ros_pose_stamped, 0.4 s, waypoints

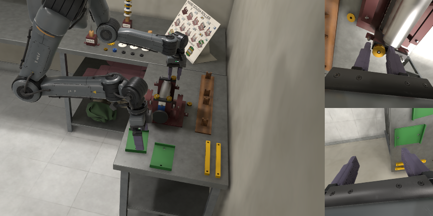R 283 -321 252, 17 -4 -98, 21 98 0, 94. L 486 211 164, 0 0 -100, -100 3 0, 36. Base. Camera 177 -1174 1084, 15 77 -62, 99 -11 10
right_pose: {position: {x: 0.2830, y: -0.3210, z: 0.2517}, orientation: {x: 0.104, y: 0.991, z: -0.009, w: 0.087}}
right_gripper: {position: 0.0940}
left_pose: {position: {x: 0.4865, y: 0.2109, z: 0.1637}, orientation: {x: 0.698, y: -0.716, z: 0.000, w: 0.002}}
left_gripper: {position: 0.0360}
base: {forward: 0.0000, left: 0.0000, turn_left: 0.000}

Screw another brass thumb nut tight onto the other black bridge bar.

right_pose: {position: {x: 0.2832, y: -0.3211, z: 0.2519}, orientation: {x: 0.104, y: 0.991, z: -0.009, w: 0.087}}
left_pose: {position: {x: 0.4869, y: 0.2101, z: 0.1638}, orientation: {x: 0.821, y: -0.571, z: -0.001, w: 0.000}}
left_gripper: {position: 0.0200}
base: {forward: 0.0000, left: -0.0001, turn_left: 0.000}
